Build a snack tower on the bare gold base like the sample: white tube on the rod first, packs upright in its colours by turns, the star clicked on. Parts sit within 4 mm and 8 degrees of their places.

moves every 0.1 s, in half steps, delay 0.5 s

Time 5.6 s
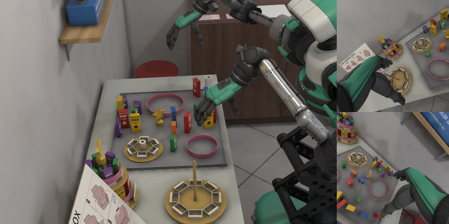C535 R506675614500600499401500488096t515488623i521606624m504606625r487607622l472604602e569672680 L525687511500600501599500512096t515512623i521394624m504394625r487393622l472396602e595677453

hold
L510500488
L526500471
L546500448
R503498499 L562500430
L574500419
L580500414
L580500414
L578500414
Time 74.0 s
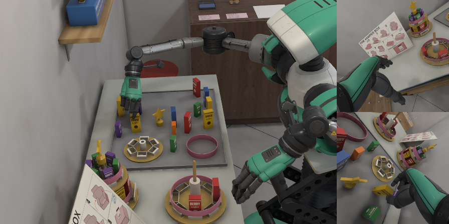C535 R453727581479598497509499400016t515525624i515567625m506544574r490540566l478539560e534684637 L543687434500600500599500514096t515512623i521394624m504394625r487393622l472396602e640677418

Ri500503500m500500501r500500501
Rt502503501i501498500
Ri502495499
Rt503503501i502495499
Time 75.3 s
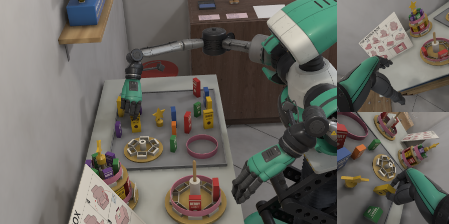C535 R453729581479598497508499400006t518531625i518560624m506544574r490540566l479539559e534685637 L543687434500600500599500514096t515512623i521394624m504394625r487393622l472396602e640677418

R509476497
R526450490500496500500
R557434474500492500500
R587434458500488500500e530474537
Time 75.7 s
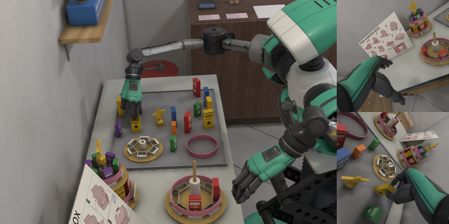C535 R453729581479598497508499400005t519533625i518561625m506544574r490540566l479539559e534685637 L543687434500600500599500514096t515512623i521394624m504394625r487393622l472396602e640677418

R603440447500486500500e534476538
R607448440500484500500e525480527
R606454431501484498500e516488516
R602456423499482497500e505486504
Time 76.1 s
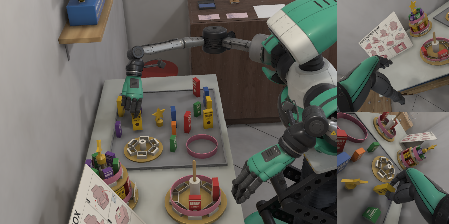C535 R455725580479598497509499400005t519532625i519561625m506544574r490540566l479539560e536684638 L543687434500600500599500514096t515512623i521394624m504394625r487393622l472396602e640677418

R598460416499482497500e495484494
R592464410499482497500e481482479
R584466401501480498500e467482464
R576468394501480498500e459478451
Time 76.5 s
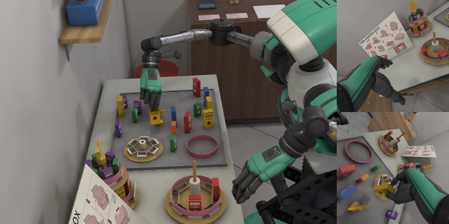C535 R475713570478597496519500402005t519532625i519561625m506544574r490540566l479539560e542679645 L543687434500600500599500514096t515512623i521394624m504394625r487393622l472396602e640678417

R567472387499480497500
R559474382498480499500
R547478379498480499500e448478406
R536480375498482499500e452474392
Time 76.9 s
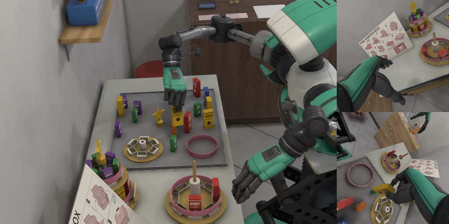C535 R495704553480598493531500405005t519532625i519561625m506544574r490540566l479539560e541676644 L543687434500600500599500514096t515512623i521394624m504394625r487393622l472396602e640677417

R526486372498482499500e459480384
R517492369500482500500e467486372
R506496368500482500500e479494369
R500504368498484499500e491498365
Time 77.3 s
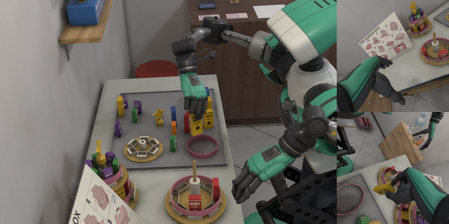C535 R510699530481598491545500410005t519532625i519561625m506544574r490540566l479539560e531672631 L543687434500600500599500514096t515512623i521394624m504394625r487393622l472396602e640677418

R494518374497484501500e501508370
R487536389497486501500e510520383
R488568427e507534427
R492588466497496501500e500542473
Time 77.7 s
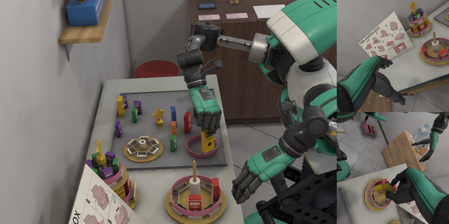C535 R516695503484598489556500417005t519532625i519561625m506544574r490540566l479539560e523667607 L543687434500600500599500514096t515512623i521394624m504394625r487393622l472396602e640677417

R494588494e495542503
R497570503
R497538503
R500512500
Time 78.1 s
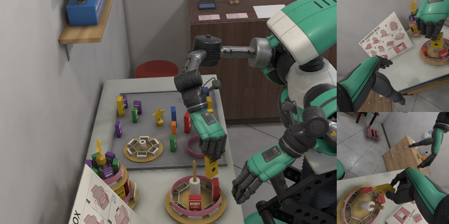C535 R516699477486598487566500425005t519532625i519561625m506544574r490540566l479539560e523669579 L543688434500600500599500514096t515512623i521394624m504394625r487393622l472396602e640678417

hold
hold
R500502500504504499500
R499506497507506498500
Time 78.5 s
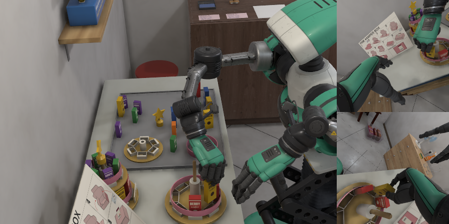C535 R515716473486598486567499426005t519532625i519561625m506544574r490540566l479539560e523676576 L543687434500600500599500514096t515512623i521394624m504394625r487393622l472396602e640677418

R499512497
R500518500
R499522502
R499520502
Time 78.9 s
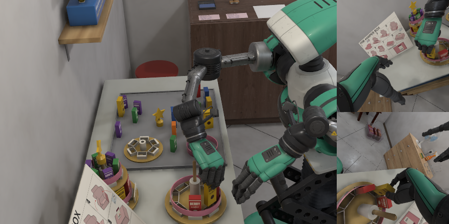C535 R515718472485598486567499426005t519532625i519561625m506544574r490540566l479539560e522677576 L543687434500600500599500514096t515512623i521394624m504394625r487393622l472396602e640677418

R500516500
R502514501
R502516501
R500518500
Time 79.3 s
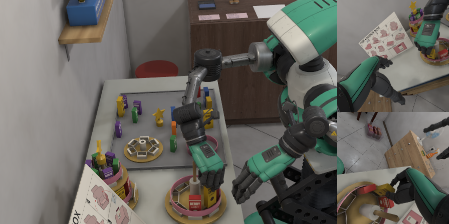C535 R515720472486598489565501424005t519532625i519561625m506544574r490540566l479539560e523678574 L543687434500600500599500514096t515512623i521394624m504394625r487393622l472396602e640677417

R500518500
R500514500
R500508500
hold
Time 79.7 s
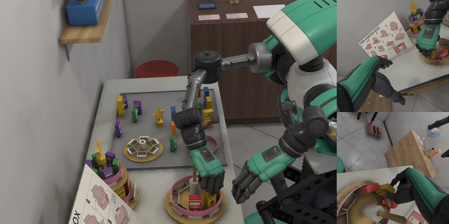C535 R515724472486598489565501424005t519532625i519561625m506544574r490540566l479539560e523680575 L543687434500600500599500514096t515512623i521394624m504394625r487393622l472396602e640677418

hold
Rt499501500i500496499
Ri500499500
Rt500499500i500501500
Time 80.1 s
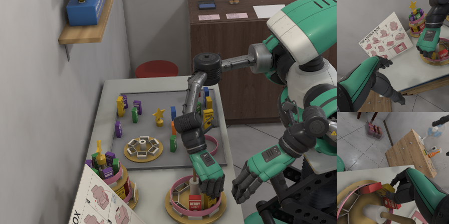C535 R515728472486598489565501424005t519532625i519561625m506544574r490540566l479539560e523682575 L543687434500600500599500514096t515512623i521394624m504394625r487393622l472396602e640677418

Ri500502500
Rt500498500i500502500
Rt500498500i500502500
Rt501497500i501502500
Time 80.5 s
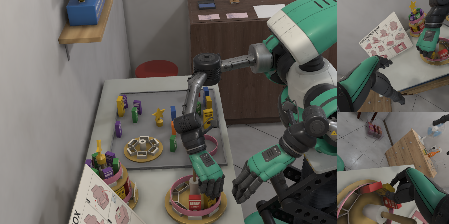C535 R515728472486598489565501424006t519532626i519561625m506544574r490540566l479539560e523682575 L543687434500600500599500514096t515512623i521394624m504394625r487393622l472396602e640677418

Rt499496499i499502500
Rt497497499i497502500
Rt497499499i497501500
Rt497500499i497500500
hold
Ri499500500
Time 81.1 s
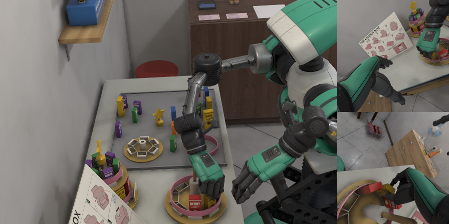C535 R515728472486598489565501424010t519529626i519564625m506544574r490540566l479539560e523682575 L543687434500600500599500514096t515512623i521394624m504394625r487393622l472396602e640677418

R500496500
R500490500
R502470501
R501444503e501466498
R499412502e503450497
